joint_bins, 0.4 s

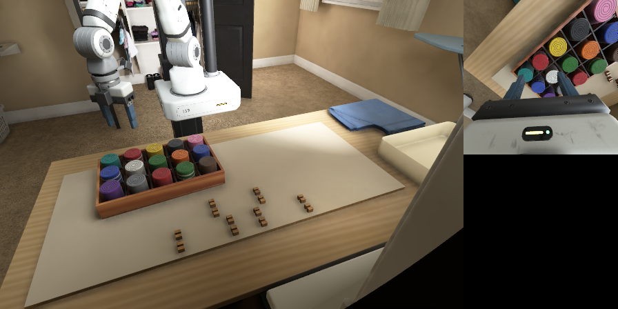R joints 40 16 122 1 42 -7, 381 -271 200, 0 2 -100, 56 83 1, 68. Torso joints 483. Base. Camera 1115 -190 559, -76 27 -59, 36 93 -2

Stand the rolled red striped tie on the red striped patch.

done
